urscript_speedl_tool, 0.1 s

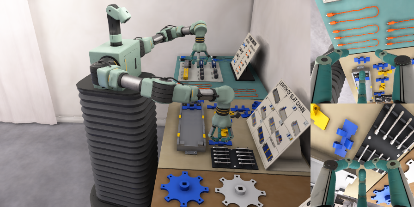R 278 745 1051, -1 100 0, -13 0 -99, 12, tips 0 -14 133, 12 7 133, -12 7 133. L 273 594 1731, 0 100 0, 97 0 25, 72, tips 0 44 147, 38 -22 147, -38 -22 147. Base. Camera 807, -2 45 89, 100 4 0

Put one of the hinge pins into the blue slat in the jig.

speedl(in_tool([-0.004, -0.006, 0.057, 0.00, 0.00, 0.00]), a=5) # right
rq_move(233) # right
set_thumb([0.000, 0.000, 0.000]) # right
set_index([0.000, 0.000, 0.000]) # right
set_middle([0.000, 0.000, 0.000]) # right
speedl(in_tool([-0.002, -0.004, -0.002, 0.00, 0.00, 0.00]), a=5) # left
rq_move(126) # left
set_thumb([0.000, 0.000, 0.000]) # left
set_index([0.000, 0.000, 0.000]) # left
set_middle([0.000, 0.000, 0.000]) # left
set_base([0.000, 0.000, 0.00])
